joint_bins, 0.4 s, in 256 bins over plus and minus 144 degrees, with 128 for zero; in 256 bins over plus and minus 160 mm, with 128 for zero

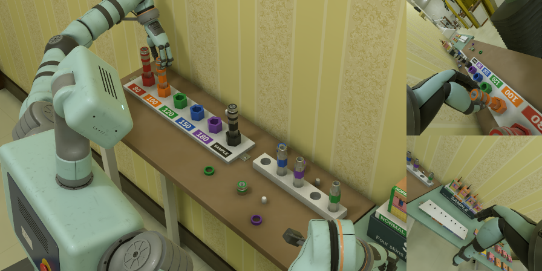R joints 128 134 -82 118 139 -107 46, 317 -470 329, 0 0 -100, 100 0 0, 81, tips 13 -10 103, 18 89 104, 3 90 105. L joints 61 74 -35 50 160 -126 -46, 510 481 125, -1 0 -100, -10 100 0, 22, tips 12 -22 105, 20 -57 106, 6 -57 105. Torso joints 223. Base. Camera -212 -875 1237, 39 63 -67, 82 -57 -5

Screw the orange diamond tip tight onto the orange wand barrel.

128 128 128 128 128 128 128 255 128 128 128 128 128 128 128 128 128 120 134 132 139 121 146 134 92 128 131 128 128 125 128 128 125 128 128 128 128 128
